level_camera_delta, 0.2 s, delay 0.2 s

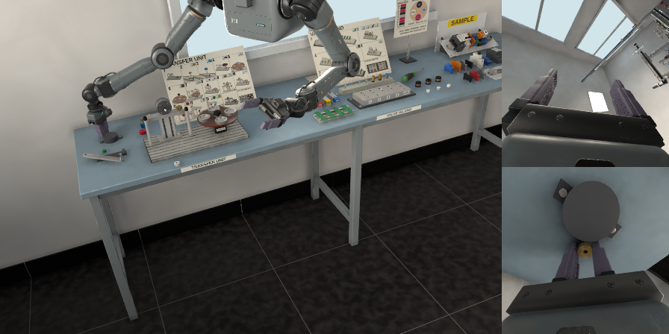R -785 1034 1966, 0 100 1, -42 1 -91, 26. L -50 722 1420, -67 -28 -69, 57 40 -71, 94. Base. Camera 1871, -5 55 84, 100 9 0

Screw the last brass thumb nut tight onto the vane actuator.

R499485500500500500474 L500500500 B500500500
